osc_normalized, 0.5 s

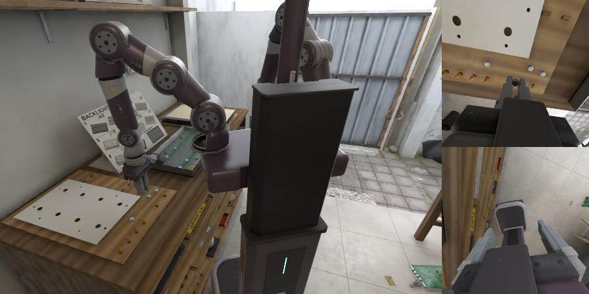R 334 -102 153, 0 0 -100, 0 -100 0, 94. L 94 438 86, -1 0 -100, 87 -49 0, 15. Base. Camera -607 278 637, 85 -16 -50, -19 -98 -1

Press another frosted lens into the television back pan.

[0.001, -0.002, -0.001, 0.000, 0.000, 0.000, -1.00, 0.610, -0.376, 0.024, 0.000, 0.000, 0.000, 0.99, 0.000, 0.000, 0.000]
